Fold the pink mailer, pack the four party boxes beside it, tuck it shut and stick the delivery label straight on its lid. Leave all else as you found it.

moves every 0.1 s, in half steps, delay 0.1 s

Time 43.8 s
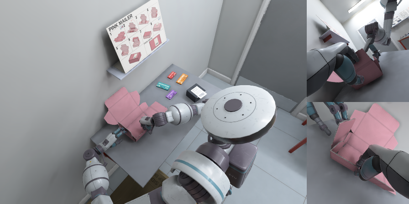C554 R474829428501600498422502562000t522547652i530565654m507565653e594805462 L430816407551562560459578453060t521482653i529402655m506402655e442776272

R447500541e468484511 L454502541505492496500
R448498539499498502500 L457502541505492496500
R448498539 L455502539505492496500t500499500m500501500
R447502541500498500500 L454504541505490496500i501500500
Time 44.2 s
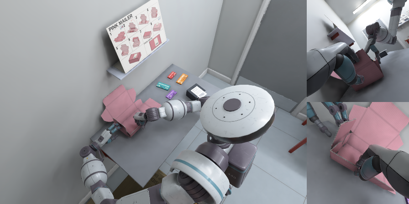C554 R462829437501600498421502561000t522547652i530565654m507565653e587802464 L420817416550557565465582455059t522482653i529404655m506402655e441779284

R447500541500498500500 L453502543507490497500m500501500
R451500539 L458504539507492497500m500501500
R471500524 L474500523
R490500508 L491500509501498498500
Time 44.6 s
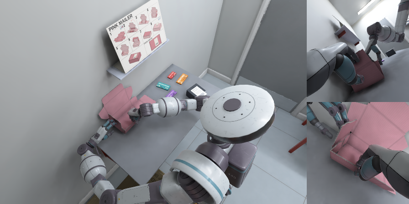C554 R452829445502600498420503560000t522547652i530565654m507565653e579799465 L412817424548553570470585457057t522481653i530404655m506403655e441781296

L500498500500498500500
hold
Li499499500
hold
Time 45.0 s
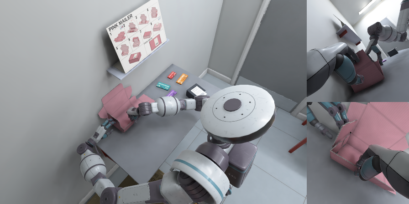C554 R450829447501600498420502561000t522547652i530565654m507565653e579799465 L410817426547552571471586457057t522481653i530404654m506403655e441781297

hold
R489500509e491492506 L489502509
R479500517e483488507 L479500517
R472500522t502531486i499483493 L474500523
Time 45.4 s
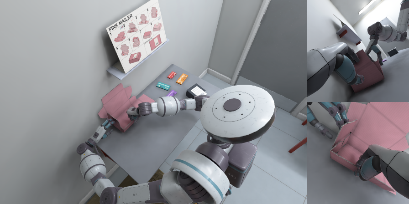C554 R450829447501600498420502560000t522547652i530565654m507565653e578799465 L409817426547552571471586457057t522481653i529404654m506403655e441781298

R473502520 L475502522
R480500515 L485502514
R488500511i497482492 Li501499500
R489502509
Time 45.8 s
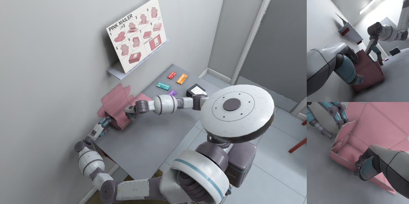C554 R444829451501600498421502561000t523547653i532564654m507565653e574797465 L404817430548552571471586457057t522481653i529404654m506403655e440780306

R486502510500498500500 L501500498i501499501
R486502510
R486502510
R490500508
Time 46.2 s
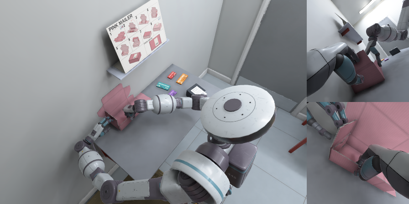C554 R442830453502600498420503560000t523547653i532564654m507564653e573796465 L404817430547552571471586457057t522481653i530403655m506403655e440780306

hold
Li499499499
hold
Ri497485492m500497499
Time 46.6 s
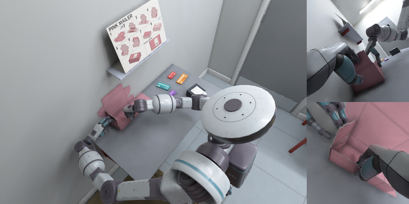C554 R442830453502600498420503560000t523546653i531563654m507564653e572796465 L404817430547552571471586457057t522481653i530404655m506403655e440780306

hold
Ri499486494
Ri502489495
L496504502
